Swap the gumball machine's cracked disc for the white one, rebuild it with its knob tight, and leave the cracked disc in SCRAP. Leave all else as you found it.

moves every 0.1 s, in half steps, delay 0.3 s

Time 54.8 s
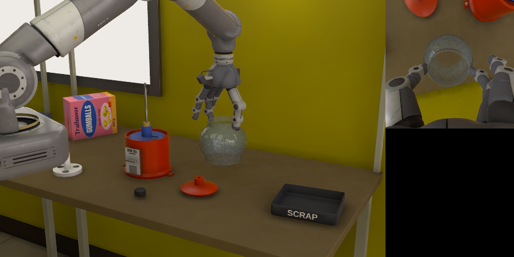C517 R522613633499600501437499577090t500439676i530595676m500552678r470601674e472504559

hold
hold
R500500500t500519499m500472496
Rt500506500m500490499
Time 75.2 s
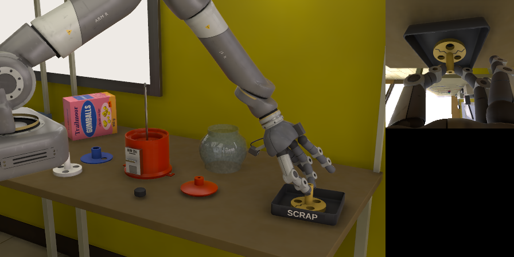C517 R573633556548584474553496585013t500482675i530598675m500518677r470598676e477503547

Rt500497500m500503500
R498498502t500496499m500503499
R491484505t500490500i500513492m500508500r500513492
R481468509i500519488m500507500r500520487
R470450514i500519487r500520487
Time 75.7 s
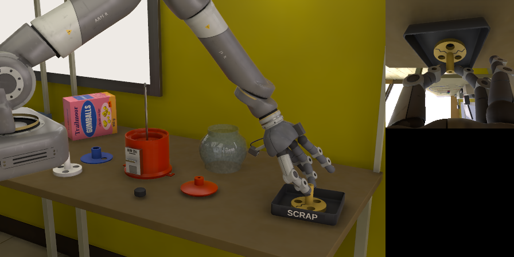C517 R573633556548584474552496585019t500479676i530598675m500521678r470598676e477503547

R462440515i500513490r500514489
R447442505i500509492r500509493
R428450494i500507495
R410462492r500504497
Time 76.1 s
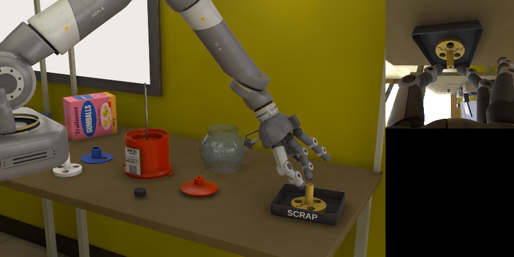C517 R568625559549584475552496585035t500470676i530616664m500528678r470617663e471494547

R398472494
R393480501i500501499
R392484507
R391486511500500502500
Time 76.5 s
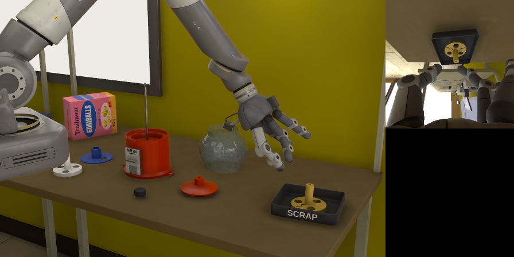C517 R550614558549584475552495585036t500469676i530624657m500529678r470625657e457481546

R393486515r500501499
R392488519498498502500
R392488523
R393488526500498502500
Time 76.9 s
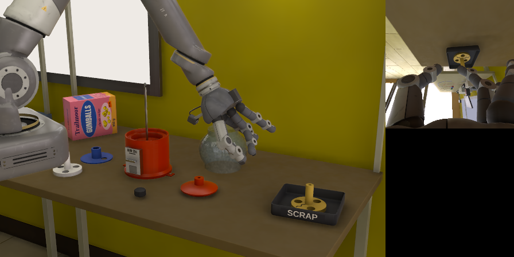C517 R527611560549584476551495586036t500469676i530624657m500529678r470624658e442472546

R395490528500496502500r500502498
R395490530500496502500
R395490532500496502500
R395490532498494502500
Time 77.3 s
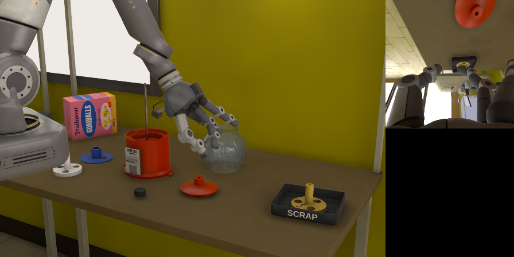C517 R503608565549584477549495587036t500469676i530625657m500529678r470623658e429466544

R396492534498492502500
R396492536500490502500
R396492538500488500500
R395494540500488500500
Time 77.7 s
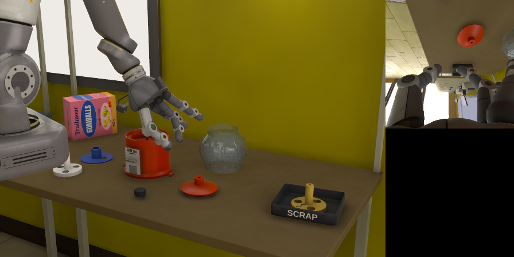C517 R480605572550584479545496589036t500469676i530625657m500529678r470623659e419463542

R395494540500486502500
R395494540500484502500
R397496542500482502500
R399498544500478502500
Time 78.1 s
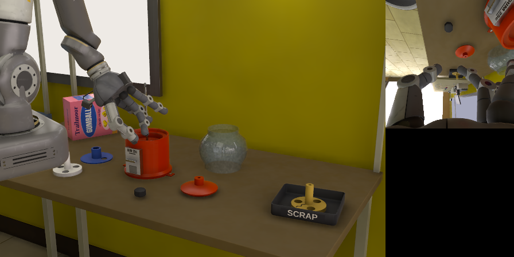C517 R457603580553583484536495593036t500469676i530625657m500529678r470623659e411461541

R399498546500476502500
R397500546500474502500
R399502546500474502500e490510531
R402504549500472502500
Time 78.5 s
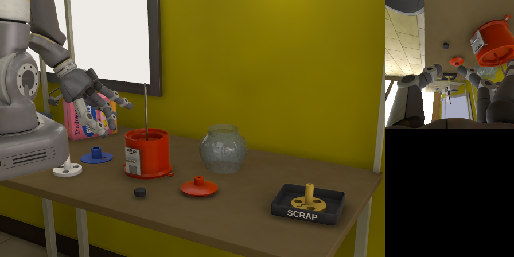C517 R434602590555583492521495598036t500469676i530625657m500529678r470623659e406461543

R404508549500470502500
R406512552500470502500
R407518556500470502500
R417528559500470500500
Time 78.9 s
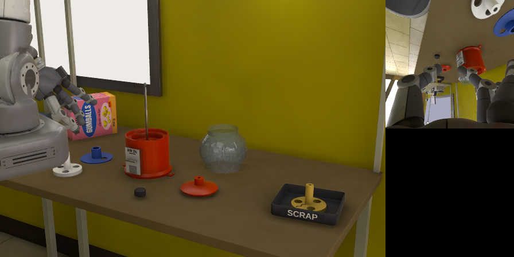C517 R412603600555584503500496600036t500469676i530625657m500529678r470623659e402464551

R429538557502472500500
R457550551502476502500
R484558542502482502500
R510560530500488502500
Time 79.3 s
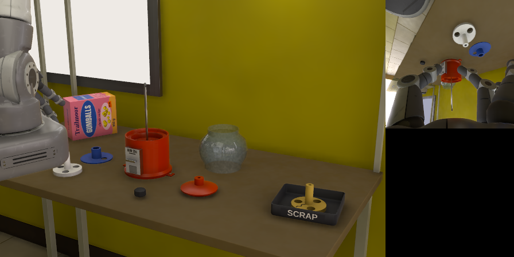C517 R393608613553583515478496597036t500469676i530625657m500529678r470623659e397471565

R524554519
R527540512502498500500
R519526507502498500500
R510514501
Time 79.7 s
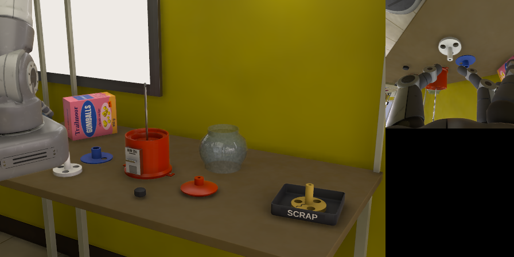C517 R390620621550584521467497594036t500469676i530625657m500529678r470623659e396479576

hold
hold
hold
R508512501
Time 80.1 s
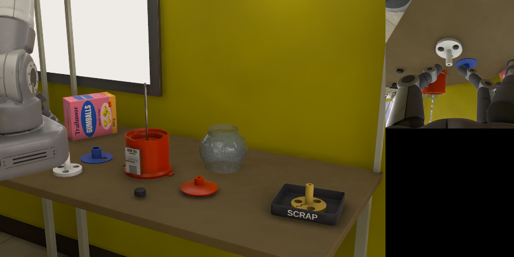C517 R393625623550584522466496594036t500469676i530625657m500529678r470623659e397481579

R518526504
R521534507
R521536507
R517530506
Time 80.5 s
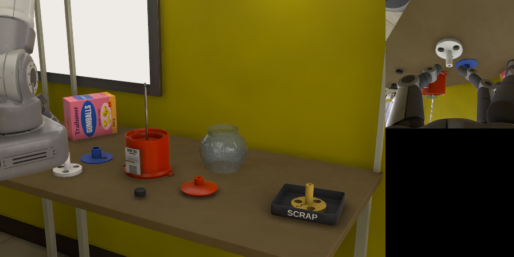C517 R395628623550584522466496594036t500469676i530625657m500529678r470623659e397483580

R515522506
R508512503
hold
hold
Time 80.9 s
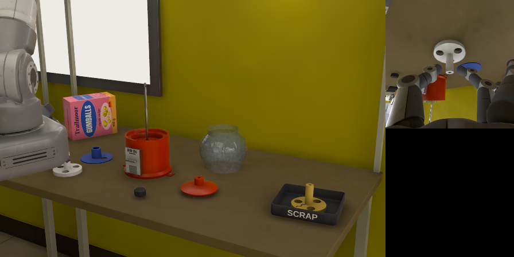C517 R399635625550584522466496594036t500469676i530625657m500529678r470623659e398487585

Rt500504500m500497500r500502498
Rt500505500m500496500
Rm500496500
Rt500505500m500496500
Rt500505500m500496500
Rt500505500m500496500
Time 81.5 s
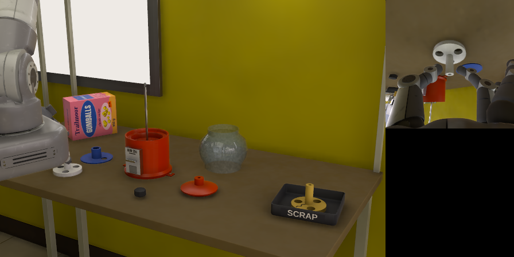C517 R399635625550584522466496594030t500473676i530625657m500526678r470622659e398487585

Rt500505500m500496500
Rt500505500m500496500
Rt500505500m500496500
Rt500503499i500500501m500495499
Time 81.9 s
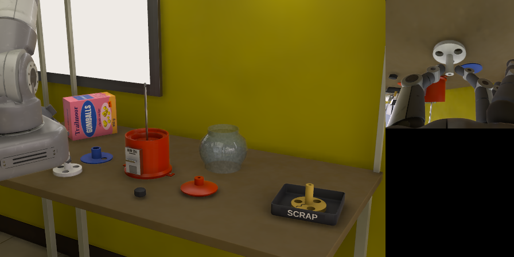C517 R399635625550584522466496594019t500479676i530625657m500521678r470622659e398487585

Rt500511495i500496504m500482492r500499500
Rt500519491i500493506m500470485r500496504
R500496500t500521490i500493506m500467483r500493506
R500480500t500521490i500492506r500493505
R502464500t500520491i500492506r500493505
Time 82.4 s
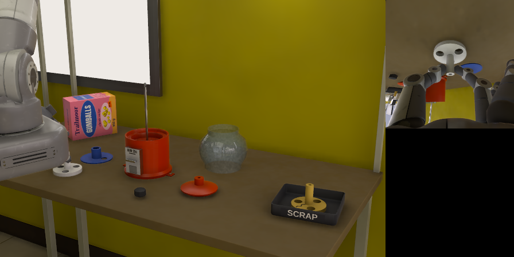C517 R399635625550584522466496594015t500481675i530623658m500519677r470620661e398487585

R508444499i500492506r500493505
R518428499i500492505r500493505
R530414500i500492505m500467484r500494504
R542406502i500492505r500498501
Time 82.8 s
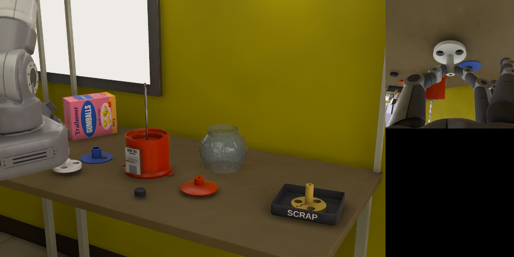C517 R400630625550584522466496594013t500482675i530614666m500519677r470611668e399482580

R548404501i500492505r500501499
R550406501i500493504r500499500
R552408501i500496502r500497502
R556410502
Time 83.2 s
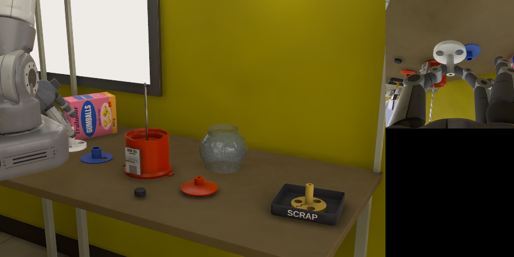C517 R407610625550584522466496594013t500482675i530604672m500518677r470606672e404469561

R560410502i500498501r500496502
R562412503r500499500
R564414503
R566418501i500499500r500498501
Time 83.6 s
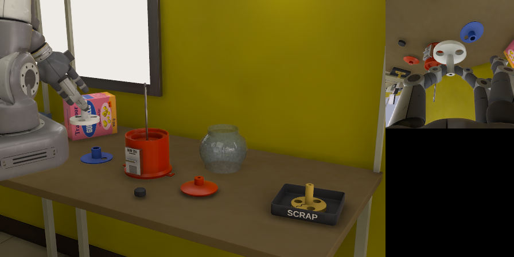C517 R419590625550584522466496594013t500482675i530599675m500518677r470604673e405461541

R570422502500498500500r500496502
R576424503
R583432501498500498500i500498501r500497501
R585446502
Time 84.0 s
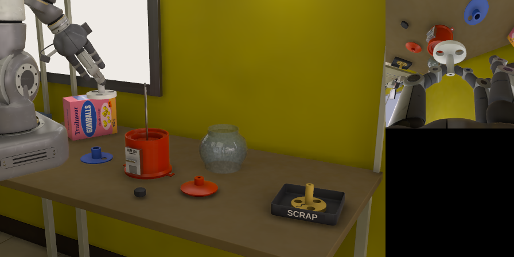C517 R434571626549584522466496594013t500482675i530597676m500518677r470602673e402458527

R580468503r500497501
R574488502
R556510502
R536524501
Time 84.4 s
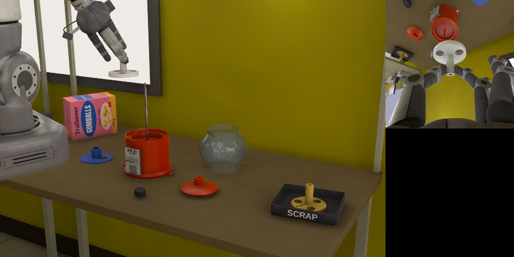C517 R452558626550584522465496594013t500482675i530595676m500518677r470598675e402457523

R516528500
R504526499
R500516498
hold
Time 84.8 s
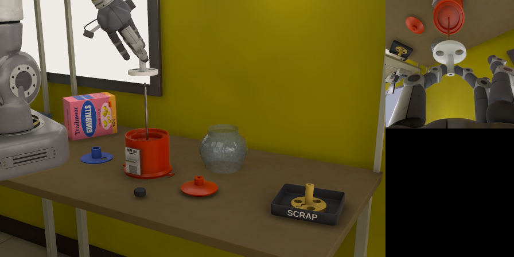C517 R463561627550584522465497594013t500482675i530595677m500518677r470596676e405458527

hold
R498498500
hold
hold
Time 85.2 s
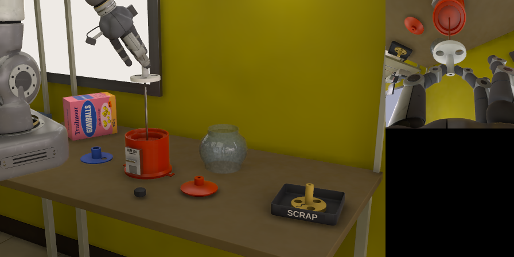C517 R463564626550584522465497594013t500482675i530595677m500518677r470596676e406458528

R500502500
R498504500
R498506498
R498508498
R500510498
R500510500
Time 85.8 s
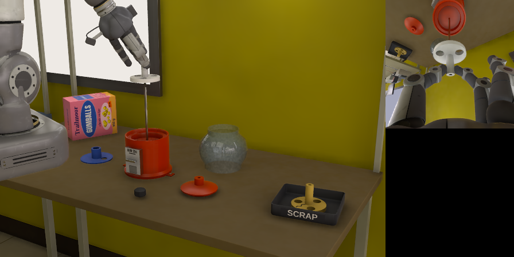C517 R462564626550584522465497594013t500482675i530595677m500518677r470596676e406458528

R500508500
R500508500
R500510500
R500510500
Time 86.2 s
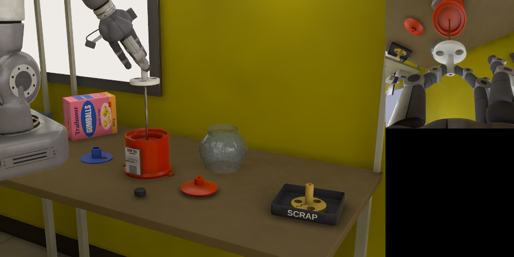C517 R462566626550584522465497594013t500482675i530595677m500518677r470596676e407458529

R500506500
hold
hold
R500516500
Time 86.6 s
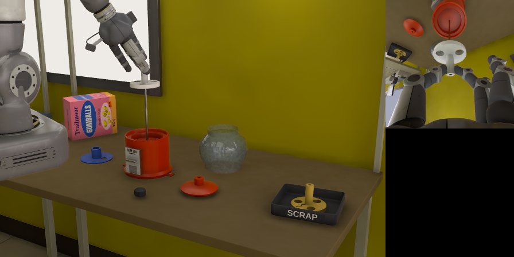C517 R462569626550584522465497594013t500482675i530595677m500518677r470596676e407458530

R500536500
R500556500
R500568500
R500578500
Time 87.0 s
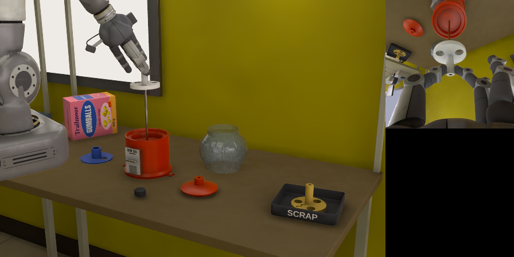C517 R462571626550584522465497594013t500482675i530595677m500518677r470596676e408459532

R500584500
R500584500
R500582500
R500572500
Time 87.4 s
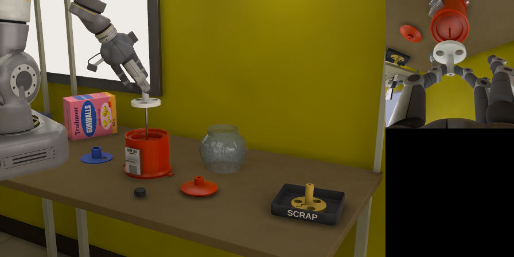C517 R463587626550584522465497594013t500482675i530595677m500518677r470596676e414462543

R500562500
R500548500
R500536500
R500524500
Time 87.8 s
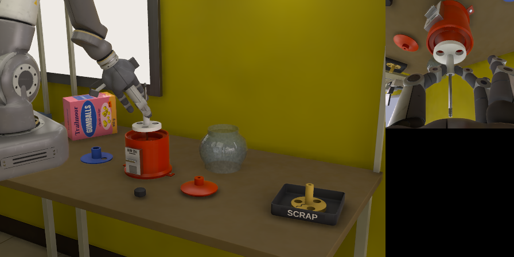C517 R463604626550584522465497594013t500482675i530595677m500518677r470596676e418467555

R500516500
R500508500
hold
hold
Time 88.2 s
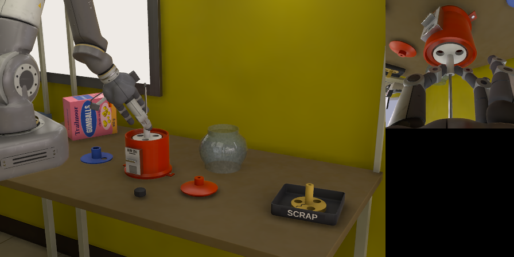C517 R463612626550584522465497594013t500482675i530595677m500518677r470596676e420470560

R500500500500498500500t500510496m500482493
Rt500499500m500499500
Rt500498500m500501500
R500502500500502500500t500498500m500503500
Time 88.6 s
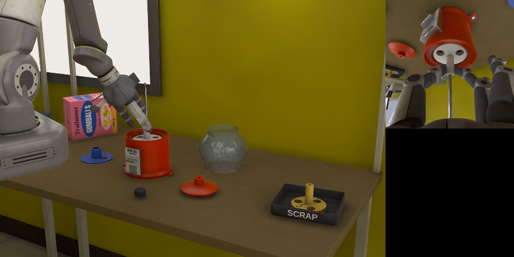C517 R463612626550584522465496594013t500482675i530595677m500518677r470596676e420470560

Rt500497500m500503500
R500498500t500491500i500508496m500508500r500508496
R492486497t500483500i500517491m500513500r500517491
R483472492t500486500i500517490r500517490
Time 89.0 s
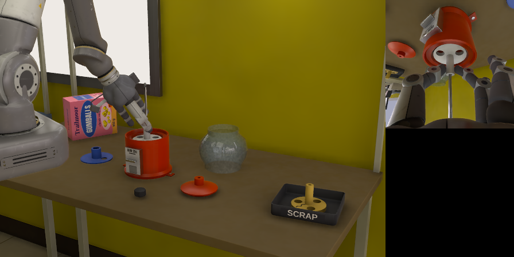C517 R462612626550584522465496594018t500479675i530595677m500521678r470596676e420470560

R477460489i500516490r500516489
R473456488t500496500i500512491r500513490
R467462491i500511491m500502500r500511492
R462468499500498500500i500508493
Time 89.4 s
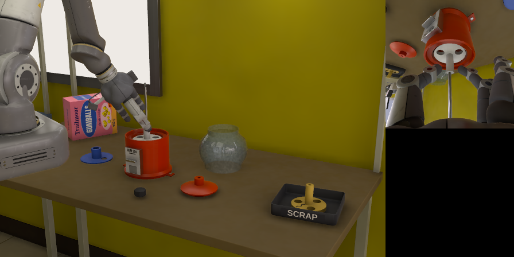C517 R460608625550584522465496594044t500466675i530610668m500533678r470611667e417467555

R444476508r500503497
R427488516500496500500
R416502527498496500500r500503497
R410514534498496502500r500503497
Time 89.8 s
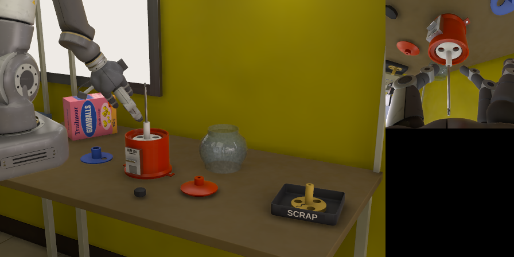C517 R452600624550584523464496593048t500463675i530623658m500535678r470623658e412464548

R410526540500494502500
R416534541500492500500
R421542544500492500500
R425550546502494500500r500503497
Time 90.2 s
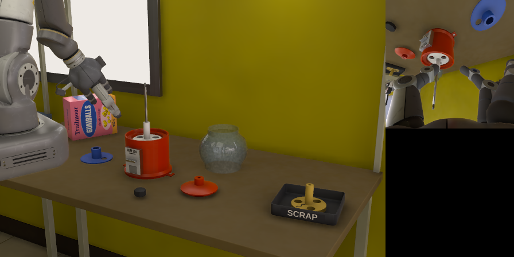C517 R433601630549584524461496592048t500463675i530624657m500535678r470621660e409466555

R433558545502494500500
R443562545502494502500
R462562541500494502500r500503497
R483560536
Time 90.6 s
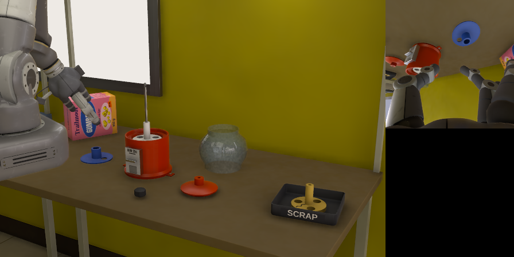C517 R416611640548584527457496590049t500463675i530624657m500535678r470620661e405475571

R504554527502498500500r500503497e506542545
R518546519r500506494
R521534511
R515522506
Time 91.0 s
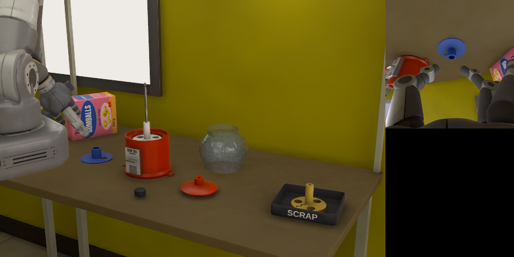C517 R409625649547584527454497589049t500463675i530624657m500535678r470618663e403486584

R508512503
hold
hold
hold
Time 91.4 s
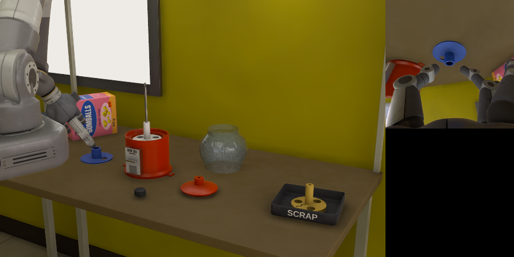C517 R412632651547584528454496589049t500463675i530624657m500535678r470619662e404490587

hold
R506510503
R513520508
R517528510
R517530510
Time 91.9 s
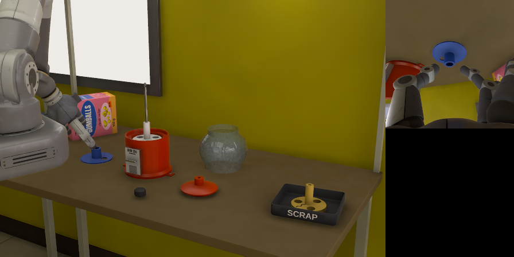C517 R412633652547584529454496588049t500463675i530624657m500535678r470619662e404490588

R513524508
R509518505
R506508503
hold
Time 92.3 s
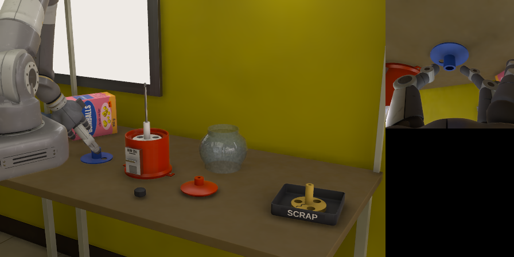C517 R416639654547584528454496589049t500463675i530624657m500535678r470619662e406495592

hold
R500500500
hold
hold
Rt500503500m500497500
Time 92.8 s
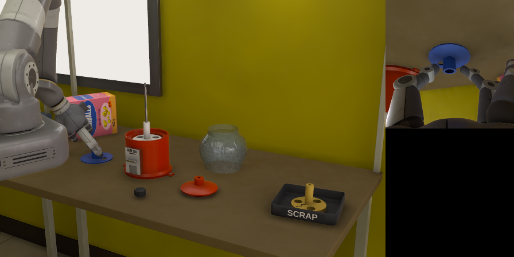C517 R417640654547584528454496588048t500463675i530624657m500535678r470619662e406496592

Rt500504500m500496500
hold
Rt500504500m500496500
Rt500504501m500496501
Rm500496501
Rt500504500m500496500
Rt500505500m500494500
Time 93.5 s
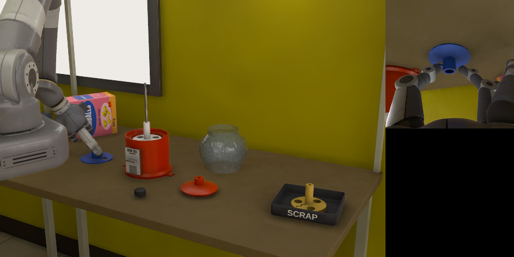C517 R417640654547584528454496588040t500468675i530624657m500531678r470619662e406496592

Rt500505500m500494500
Rt500505500m500495500
Rt500503499m500495498r500505495
Rt500509497i500495504m500485494r500502498
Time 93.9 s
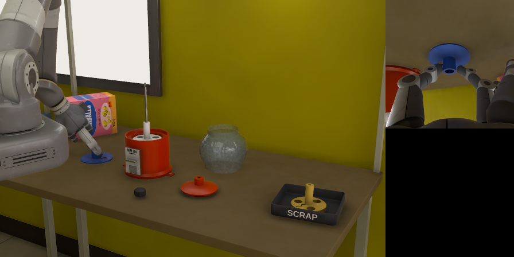C517 R417640654547584528454496588030t500472676i530624657m500525678r470619662e406496592

Rt500515494i500493506m500476490r500499501
Rt500517493i500492506m500474489r500495504
R500496500t500517494i500492506m500474490r500494504
R500482500i500492506r500494505
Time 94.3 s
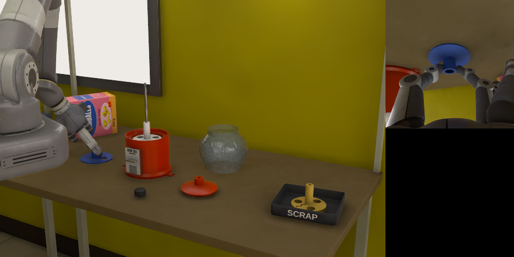C517 R417640654547584528454496588026t500474676i530621660m500523678r470617664e406496592

R500462500i500492505r500494504
R506440497i500492505r500492505
R513424494i500492505
R521410493500502500500i500492505r500495503
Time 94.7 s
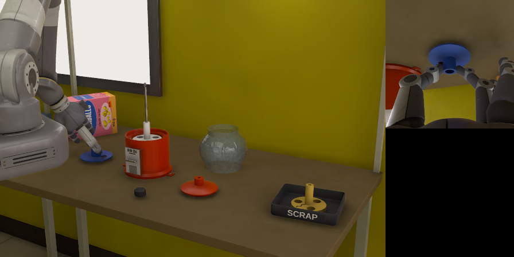C517 R417636654547584529454496588026t500474675i530611667m500523678r470610668e406493590

R530400490500504500500i500492505r500496502
R536398487i500492504
R538398487498504500500
R539402483498506500500i500496502r500497501
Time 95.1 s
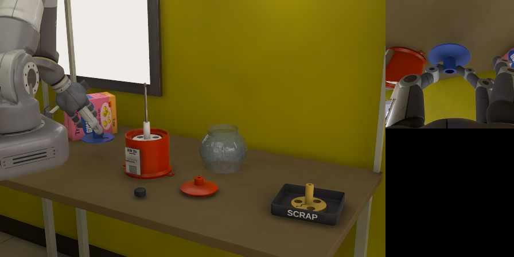C517 R421617653547584528455495589026t500474675i530602673m500523678r470603673e409480577

R543404482500506500500
R545404478500506500500i500498501r500496502
R550404477498506500500r500496502
R552408473498506500500
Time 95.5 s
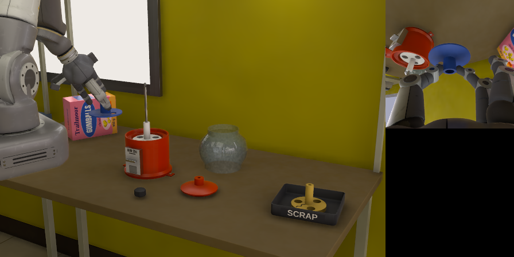C517 R430595649547584527457495590026t500474675i530596676m500523678r470599674e411469560

R557414470500506500500
R562420462500506498500
R567428457500506498500
R569448451
